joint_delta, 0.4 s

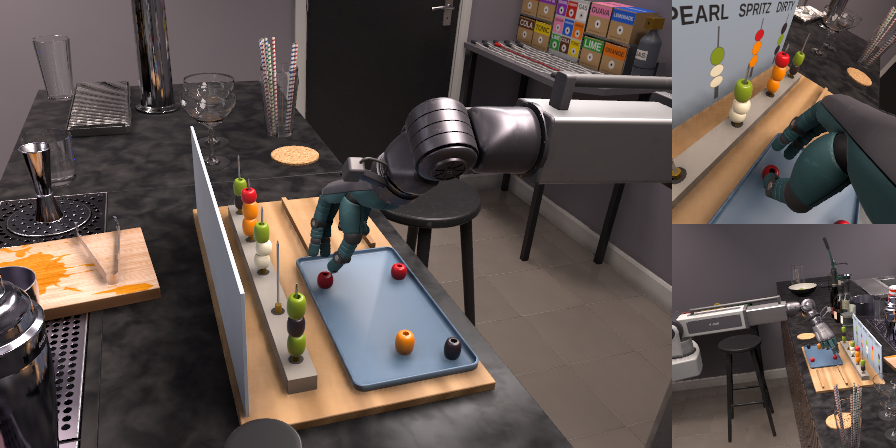R joints 21 93 164 -34 -70 86, 712 -345 65, 29 -4 -96, -11 -99 0, 25, tips 15 27 122, 24 67 123, 6 67 123, -9 31 79, -18 32 70. Torso joints 699. Base. Camera 1088 220 471, -50 -73 -47, -84 55 4

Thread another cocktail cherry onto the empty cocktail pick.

R502474498499524516501t500500500i500501500r500500499l500500500 B500500500
